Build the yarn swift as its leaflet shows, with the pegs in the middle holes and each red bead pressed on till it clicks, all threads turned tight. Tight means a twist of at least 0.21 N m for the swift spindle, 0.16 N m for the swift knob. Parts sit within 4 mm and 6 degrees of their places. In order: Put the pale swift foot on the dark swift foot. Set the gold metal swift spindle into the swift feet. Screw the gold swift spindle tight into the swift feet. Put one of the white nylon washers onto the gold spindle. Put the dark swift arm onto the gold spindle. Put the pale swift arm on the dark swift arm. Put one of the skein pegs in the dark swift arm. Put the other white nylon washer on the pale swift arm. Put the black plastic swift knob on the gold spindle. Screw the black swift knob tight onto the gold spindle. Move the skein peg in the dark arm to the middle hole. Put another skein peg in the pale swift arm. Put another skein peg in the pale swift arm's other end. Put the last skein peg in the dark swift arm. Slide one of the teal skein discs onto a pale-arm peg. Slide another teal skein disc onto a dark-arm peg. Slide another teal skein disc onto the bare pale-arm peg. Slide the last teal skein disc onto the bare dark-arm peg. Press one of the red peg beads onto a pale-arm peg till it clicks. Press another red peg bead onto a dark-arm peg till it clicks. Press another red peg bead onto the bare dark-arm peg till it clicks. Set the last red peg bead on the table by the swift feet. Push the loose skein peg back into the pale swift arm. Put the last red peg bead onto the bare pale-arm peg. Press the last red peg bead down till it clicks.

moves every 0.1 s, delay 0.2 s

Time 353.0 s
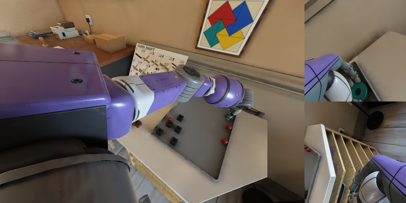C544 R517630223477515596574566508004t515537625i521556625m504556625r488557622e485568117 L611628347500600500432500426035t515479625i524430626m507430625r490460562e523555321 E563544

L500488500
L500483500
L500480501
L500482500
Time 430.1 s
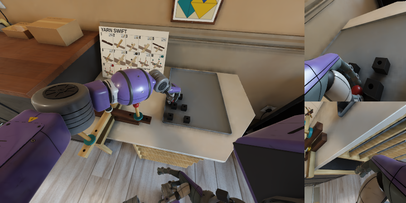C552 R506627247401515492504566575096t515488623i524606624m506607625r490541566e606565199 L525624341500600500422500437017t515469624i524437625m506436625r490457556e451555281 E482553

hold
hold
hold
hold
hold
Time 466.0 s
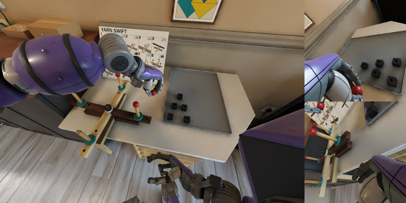C552 R496613260401504489493550586057t515512625i524582626m506585625r490541566e605573206 L497586323500600501422501437017t515469624i523438625m506437625r490457556e414540273 E482553

R477461526515493507500t500509500i500487500m500488500 L457482472
R476460525515492506500t500510500i500486500m500488500 L454489470
R477462522515491504500t500510500i500490500m500488500 L453495469e466496456
R478463521515490502500t500510500i500493500m500489500e489517546 L452498468e466496450
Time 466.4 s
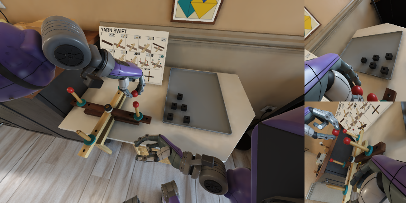C552 R486597271402496480480529593029t515525625i524567626m506571626r490541566e603583220 L480576311500600501422501437017t515469624i523438625m506437625r490457556e398535260 E482553

R479467520515490499500t501504499i499495499m500497499r500500499e488514548 L452500468e470498446
R480472518514490497500t502515495i498490497m500493497r500500497e488510552 L452502469e475500444
R481476518513490494500t500501500i500498500m500499500r500499500e487504556 L451502469
R483481518512490492500t500509498i500496499m500494499r500500499e487498554 L453504470
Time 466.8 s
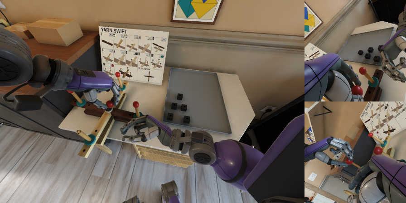C552 R477582279406501466466509594009t515534624i524558626m506560625r490541566e599590239 L460575298500600501422501437017t515469624i523438625m506437625r490457556e384534240 E482553

R485485519512492489500t501513495i499494497m500493497r500500497e486494551 L457506472
R487489521511493487500t500498500i500502500m500500501r500500501e485491549 L463508476
R489491523510495486500t499493502i501505501 L474509483
R491493525509496485500m500504502 L485508490
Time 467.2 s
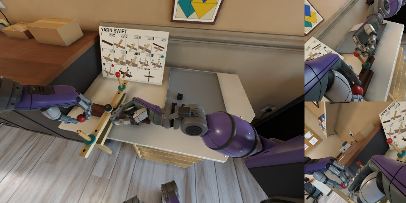C552 R470576286413519455454498589000t515544621i523553624m506553623r490540563e593590261 L441577286500600501422501437017t515469624i523438625m506437625r490457556e377534216 E482553

R493494528508497484500 L494505496
R494495529508498483500 L498502499
R495495531507500483500
R496495532507502483500
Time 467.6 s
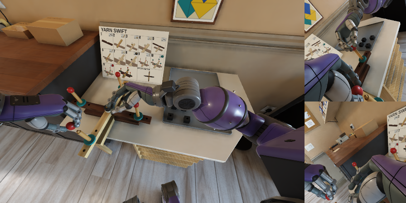C552 R467574296422543454448498586006t515537624i524558625m506557625r490540566e586585279 L436580282500600500422500437017t515469624i523438625m506437625r490457556e376534206 E482553

R497494534506503482500
R498494534506503482500
R498494534505504483500
R497495533505505483500e478472527
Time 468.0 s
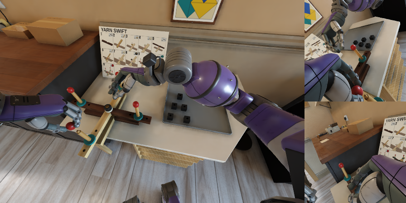C552 R466573310435565461451503587006t515537624i524558625m506557625r490540566e578577293 L436580282500600500422500437017t515469624i523438625m506437625r490457556e376534207 E482553

R496494533505505483500e476470526
R495494533505505482500
R494496533505505482500
R492498532506505483500
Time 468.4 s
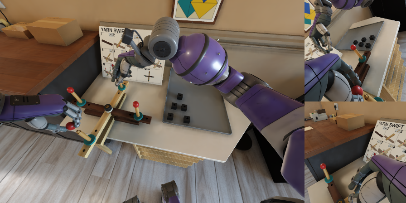C552 R465571324450581469457508590006t515537624i524558625m506557625r490540566e568566304 L436579282500600500422500437017t515469624i523438625m506437625r490457556e376534207 E482553

R490501530506505484500
R488503530507504483500
R486505530509503483500
R485508529510502484500
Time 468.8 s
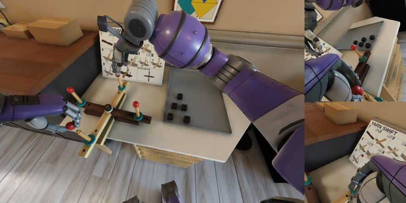C552 R463571337470593478466511593006t515537624i524558625m506557625r490540566e556556311 L436579282500600500422500437017t515469624i523438625m506437625r490457556e376534207 E482553

R484511527511500485500
R485512525511499487500
R488510520510498490500
R492508514507499493500
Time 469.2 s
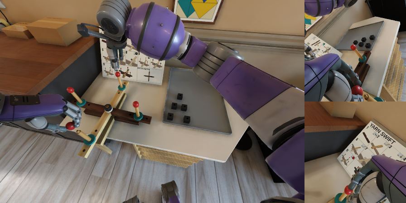C552 R457575350492599492469505595006t515537624i524558625m506557625r490540566e542548314 L436579282500600500422500437017t515469624i523438625m506437625r490457556e376534207 E482553

R496505507504499497500
hold
hold
R500500500500500500500
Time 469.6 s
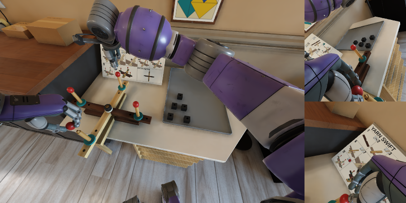C552 R455577355500600500468500595006t515537624i524558625m506557625r490540566e535546314 L436579282500600500422500437017t515469624i523438625m506437625r490457556e377534207 E482553

R500500500
L500501500
L500503500
L501506500
L501510500
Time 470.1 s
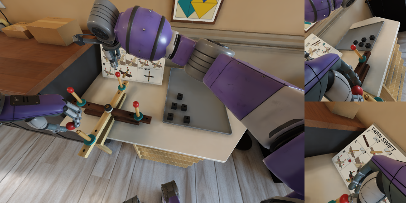C552 R455577355500600500468500595006t515537624i524558625m506557625r490540566e535546314 L436580282500600500422500437017t515469624i523438625m506437625r490457556e376534206 E482553

L501513499
L501512499
L500510500
L500508501
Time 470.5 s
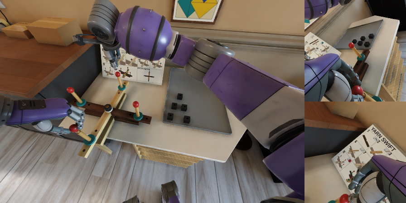C552 R455577355500600500468500595006t515537624i524558625m506557625r490540566e535546314 L436584282500600500422500437017t515469624i523438625m506437625r490457556e376535207 E482553

L500507500
L500505500
L500504500
L500503500
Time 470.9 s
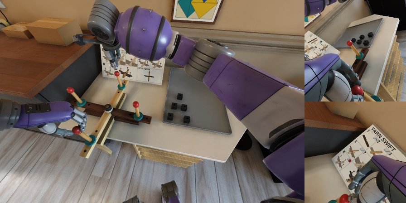C552 R455577355500600500468500595006t515537624i524558625m506557625r490540566e535546314 L436587282500600500422500437017t515469624i523438625m506437625r490457556e377536207 E482553

hold
hold
L500500500t501493498m500502499
L500497500t501495499i500503499m500501500r500501501
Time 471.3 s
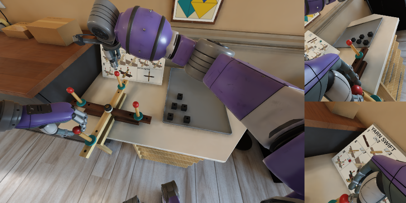C552 R455577355500600500468500595006t515537624i524558625m506557625r490540566e535546314 L436588282500600500422500437017t515469624i523438625m506436625r490457556e377536207 E482553

L500492500
L500486500r500501502
L500482500m500502499
L500484500
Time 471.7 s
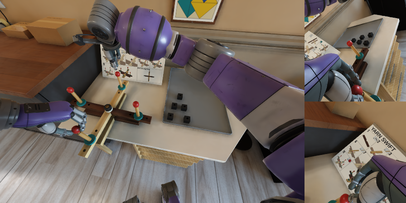C552 R455577355500600500468500595006t515537624i524558625m506557625r490540566e535546314 L436585282500600500422500437018t515469624i524438625m506436625r490458557e377536206 E482553

L500488500
L500494500t501494498
L500498500
Li499504499m500502499
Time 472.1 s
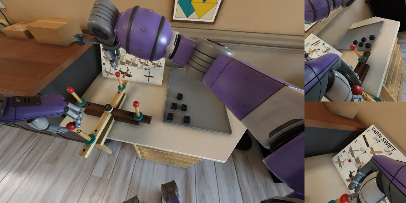C552 R455577355500600500468500595006t515537624i524558625m506557625r490540566e535546314 L436580282500600500422500437017t515469624i524438625m506436625r490458558e376535206 E482553

hold
Lm500503499r500500499
Lt501493499
Lr500499499
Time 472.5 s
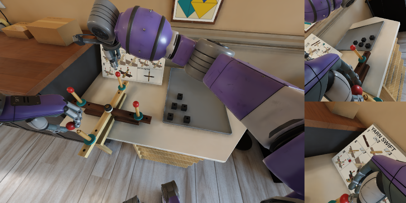C552 R455577355500600500468500595006t515537624i524558625m506557625r490540566e535546314 L436579282500600500422500437017t515469624i524438625m506436625r490458558e376534207 E482553

L500503500
L500506501
L500511501
L500513501t500492498r500500499
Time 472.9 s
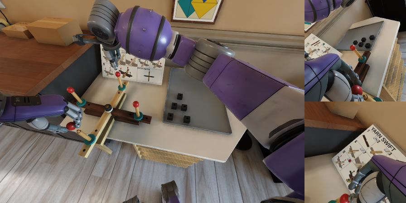C552 R455577355500600500468500595006t515537624i524558625m506557625r490540566e535546314 L436580282500600500422500437017t515469624i524438625m506436625r490457557e376535207 E482553

L500513500i499505499
L500511500
L500508500
L500506500
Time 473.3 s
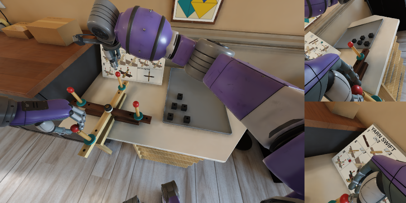C552 R455577355500600500468500595006t515537624i524558625m506557625r490540566e535546314 L436585282500600500422500437017t515469624i524438625m506436625r490457556e377536207 E482553

L499505500
L499504500
L500503500
hold
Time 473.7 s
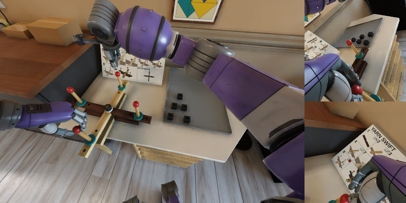C552 R455577355500600500468500595006t515537624i524558625m506557625r490540566e535546314 L436588283500600500422500437017t514469624i524438625m506436625r490457556e377537207 E482553

hold
hold
L500496500
L500491500
L500485500
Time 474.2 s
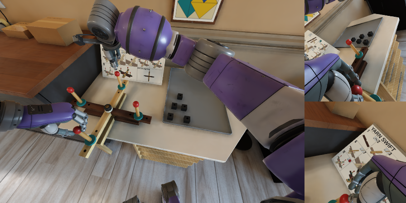C552 R455577355500600500468500595006t515537624i524558625m506557625r490540566e535546314 L436588283500600500422500437017t514469624i524438625m506436625r490457556e377537207 E482553

L500482500
L500484500
L500489500
L500494500
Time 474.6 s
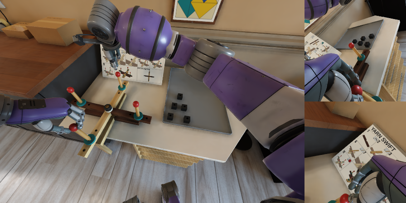C552 R455577355500600500468500595006t515537624i524558625m506557625r490540566e535546314 L436582283500600500422500437017t514469624i524438625m506436625r490457556e377536207 E482553

hold
hold
hold
hold
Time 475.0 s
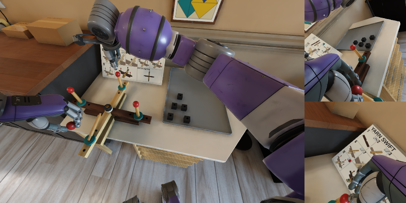C552 R455577355500600500468500595006t515537624i524558625m506557625r490540566e535546314 L436580283500600500422500437017t514469624i524438625m506436625r490457556e376535207 E482553

hold
Lt502492498
hold
L499501501
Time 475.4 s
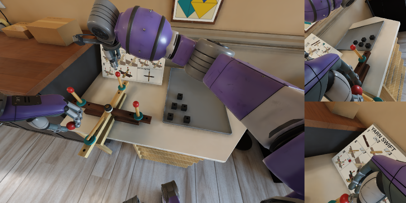C552 R455577355500600500468500595006t515537624i524558625m506557625r490540566e535546314 L436580283500600500422500437017t514469624i524438625m506436625r490457556e376535207 E482553

L497504504500502500500e500499503
L494509508500503500500e500500505
L489517515500505500500e500503510
L486526520500506500500
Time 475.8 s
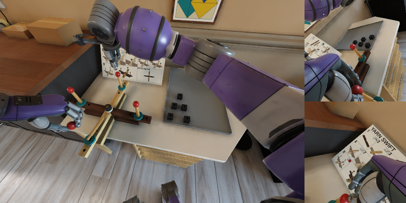C552 R455577355500600500468500595006t515537624i524558625m506557625r490540566e535546314 L435581284500600500421500439017t515469624i524438625m506436625r490457556e376535207 E482553

L482532525500508500500
L481535527500509500500
L480537528501509500500
L481538526501508501500
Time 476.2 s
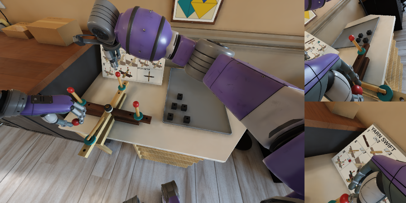C552 R455577355500600500468500595006t515537624i524558625m506557625r490540566e535546314 L429592292501600500415500447017t515469624i524438625m506436625r490457556e377538214 E482553

L483539524501507501500
L485540521500506501500e509517525
L489539515500504501500e508514519
L493536509501503501500
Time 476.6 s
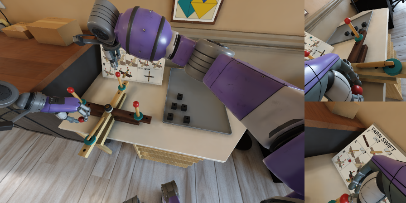C552 R455577355500600500468500595006t515537624i524558625m506557625r490540566e535546314 L421610304500600500410500457017t515469624i524438625m506436625r490457556e381547227 E482553

L497527504
L499517501
L500510500500500500500
L500507500
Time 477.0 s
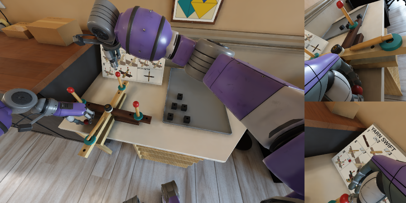C552 R455577355500600500468500595006t515537624i524558625m506557625r490540566e535546314 L419621306500600500408500460017t515469624i524438625m506436625r490457556e383551231 E482553

L500506500
L500506500
L500506500
L500505500
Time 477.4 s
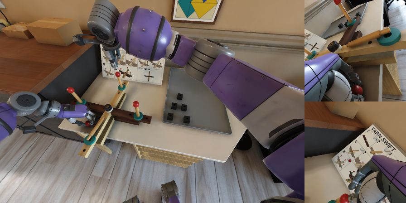C552 R455577355500600500468500595006t515537624i524558625m506557625r490540566e535546314 L419624306500600500408500460017t515469624i524438625m506436625r490457556e383553231 E482553

hold
Lt500492498
hold
hold
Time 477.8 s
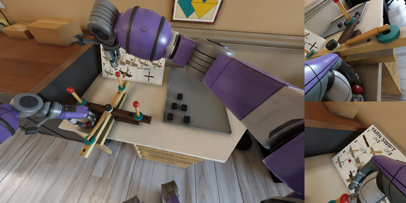C552 R455577355500600500468500595006t515537624i524558625m506557625r490540566e535546314 L419626306500600500408500460017t515469624i524438625m506436625r490457556e384554231 E482553

Lt500494499i499504499m500502500
Lt500498500i500501500m500501500
Lt500501500i500499500m500499500
Lt500501500i500498500m500498500
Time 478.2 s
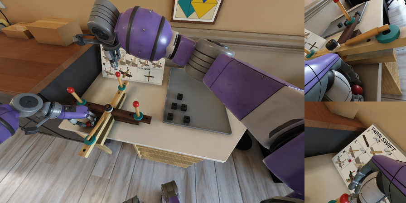C552 R455577355500600500468500595006t515537624i524558625m506557625r490540566e535546314 L419626306500600500408500460017t515469625i523438625m506436625r490457556e384554231 E482553

Lt500502500i500498500m500498500
Lt500503500i500497500m500497500
hold
Lm500499500
